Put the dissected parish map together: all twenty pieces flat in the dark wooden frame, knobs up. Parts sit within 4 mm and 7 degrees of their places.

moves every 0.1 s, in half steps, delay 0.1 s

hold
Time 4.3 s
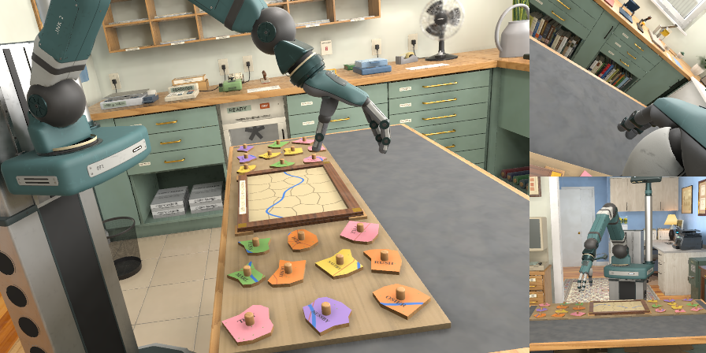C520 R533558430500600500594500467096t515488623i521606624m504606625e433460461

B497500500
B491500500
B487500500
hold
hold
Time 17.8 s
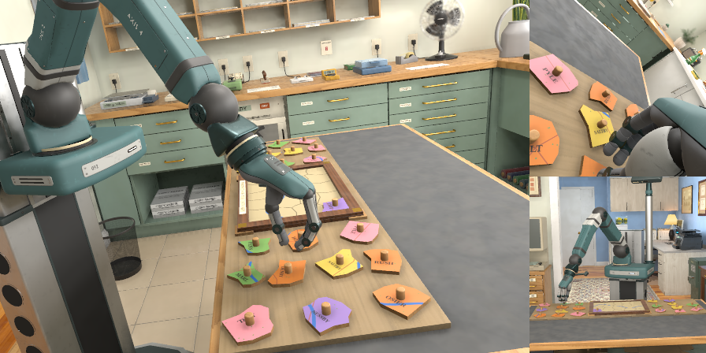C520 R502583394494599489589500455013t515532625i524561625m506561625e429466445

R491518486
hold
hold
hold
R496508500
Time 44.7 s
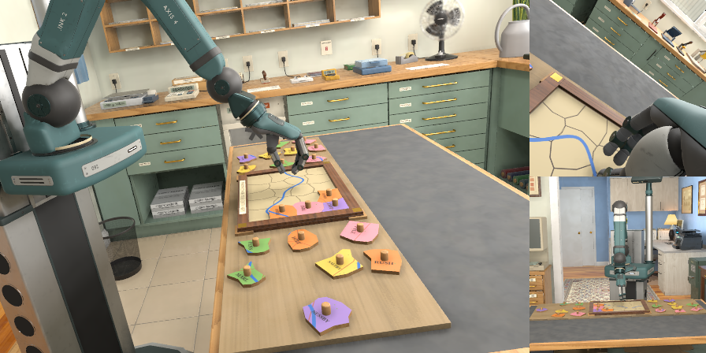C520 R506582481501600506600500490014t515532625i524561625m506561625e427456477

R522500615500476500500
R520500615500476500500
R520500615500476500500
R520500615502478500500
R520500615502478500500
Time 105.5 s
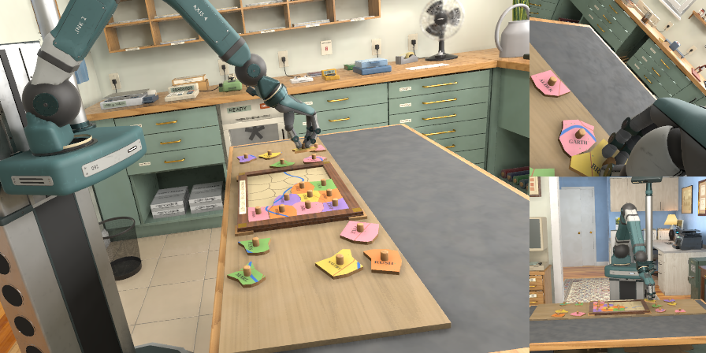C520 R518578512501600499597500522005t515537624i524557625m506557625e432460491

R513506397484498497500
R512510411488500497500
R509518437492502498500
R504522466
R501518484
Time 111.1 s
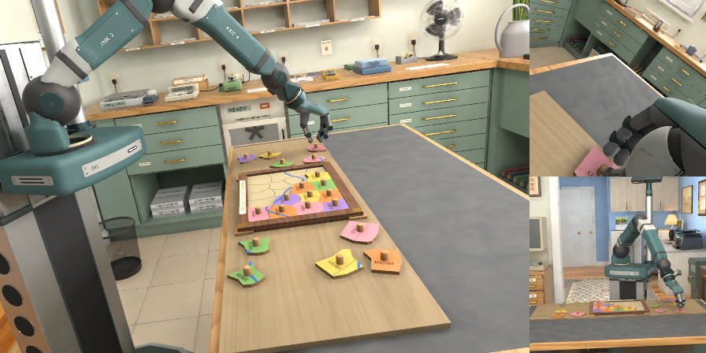C520 R529587553496599515597500522013t515533624i524561625m506561625e443477507

R500518500
R500510498t500504500i500496500m500496500
R500504498t500500499i499501500m500501500
Rt500504499i499499500m500500499
hold
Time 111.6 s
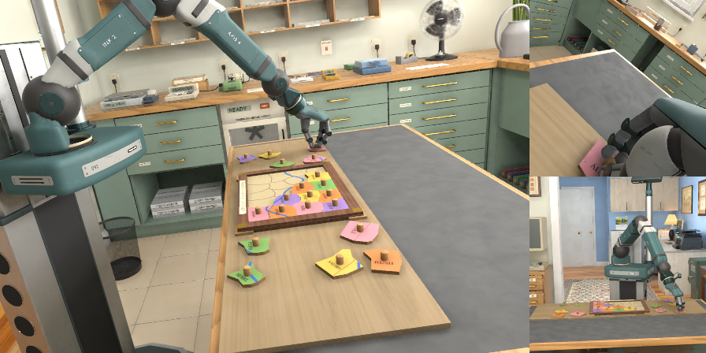C520 R529590553497599515597500522005t515537624i524558625m506557625e445479508

Rm500499500
R500496500
R500478500i500498499
R500456496
R495442472498502500500
R491446442496502500500
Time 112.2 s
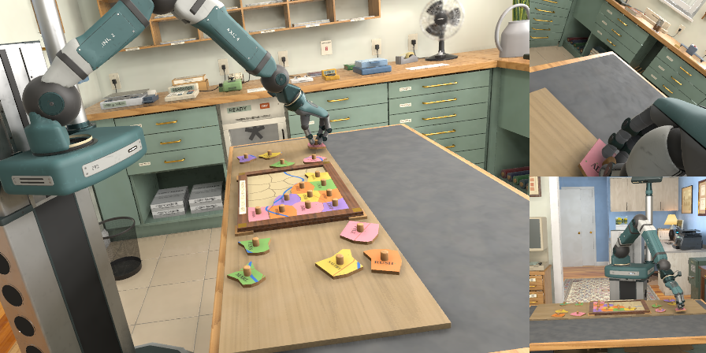C520 R529586553497599515597500522004t515538624i524558625m506558625e443477507

R488466415492502498500
R485486397490502499500
R483496391486500499500
R482498389484498497500
R484500387484498497500
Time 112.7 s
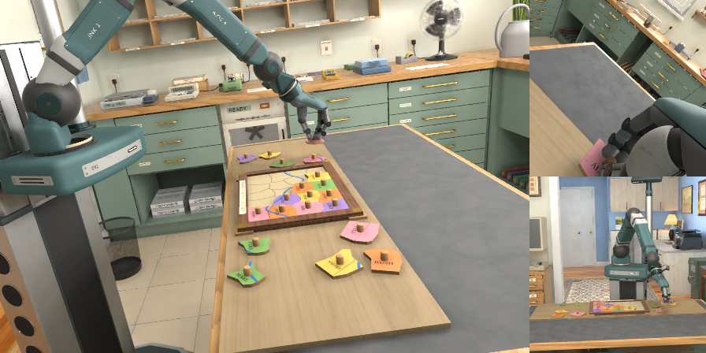C520 R526578531498600508598500521004t515538624i524558625m506558625e438467497

R484502387486500499500
R487508395488504499500
R487518409492506498500
R493528442
R499532474
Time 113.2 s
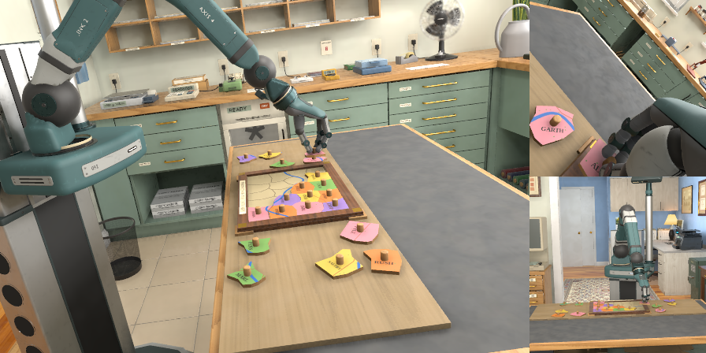C520 R523580504501600497598499519004t515538624i524558625m506558625e436463487

R500524492498500502500
R500512496
hold
hold
hold
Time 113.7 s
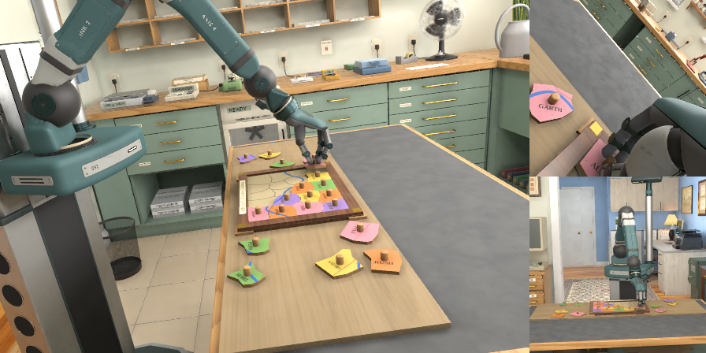C520 R522585501500600496598500519004t515538624i524558625m506558625e438465486

R500500498502504500500
R500502498504506500500
R500508498
R500512498
R500514498500502500500
R500512496
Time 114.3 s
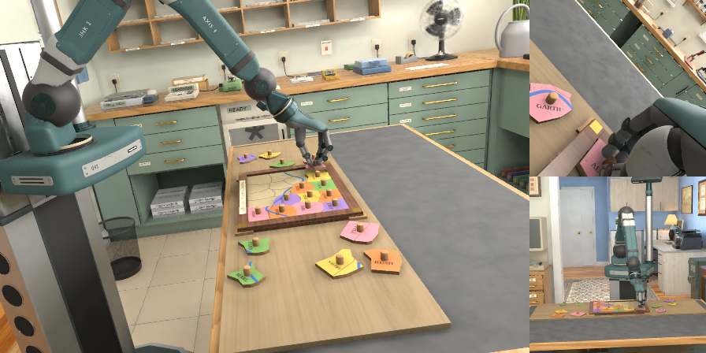C520 R522587501500600498599500516004t515538624i524558625m506558625e439466486

R500508498
R502504500
hold
R504500500
hold
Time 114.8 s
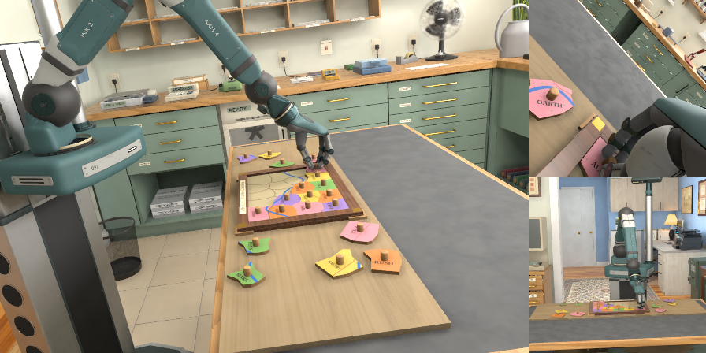C520 R523588500500600498599500515004t515538624i524557625m506558625e440467486

hold
hold
Rt500501500
R502500500502502500500t500499500i500499500m500499500
Rt500498500i500502500m500502500
R500496500500500500500t500497500i500504500m500504500
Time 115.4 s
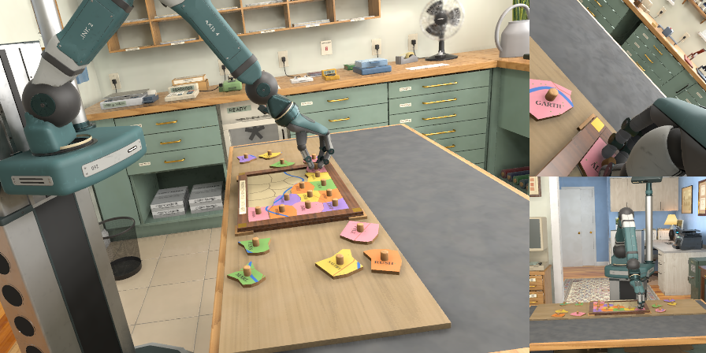C520 R523588500500600498599500515005t515537625i524557625m506557625e440467486

R500480504i500504500m500504500
R500464510498496500500i500502500m500501500
R502466532494484498500t500498500m500501500
R503480554490474499500
R503492562486468497500
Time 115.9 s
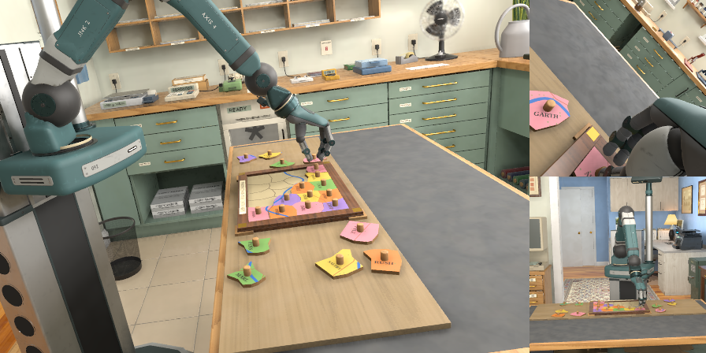C520 R523583503501600497598500519012t515534625i524561625m506561625e437464487

R501498562486466495500
R501500562486466493500
R501502562486466493500
R501506564486468495500i500501500
R501510560490472495500
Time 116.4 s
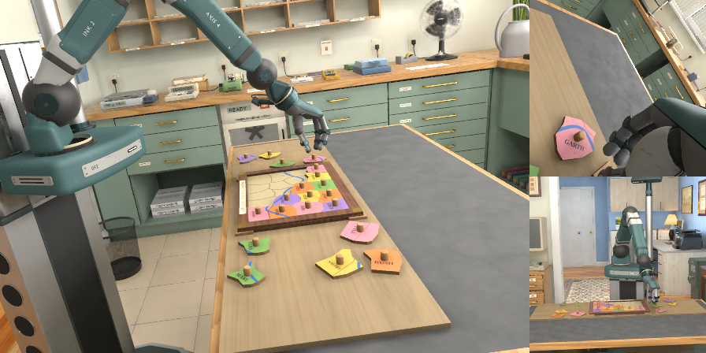C520 R524582518509598485588500547013t514532625i524561625m506562625e437466494

R500516544494482494500
R499522526498490496500
R501516512
R500506506
hold
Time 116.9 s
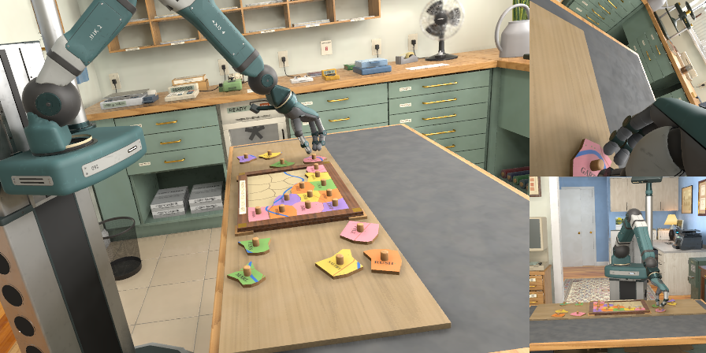C520 R524586527515597481580500560014t515532625i524562625m506562625e439469498

hold
R500510498
R498518498t501506499i500496500m500496500
R498522498t501506499
R500518500t500505500i500496500m500496500
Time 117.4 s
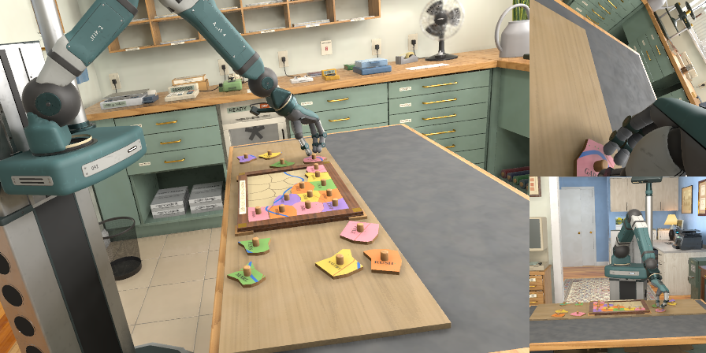C520 R524588528515597481580500560012t515534624i524561625m506561625e440470499

R500510500t500503500i500496500m500496500
Rt500498500i500496500m500501500
Rt500502499i499500500m500500499
Rt500505498i499500499m500499499
hold
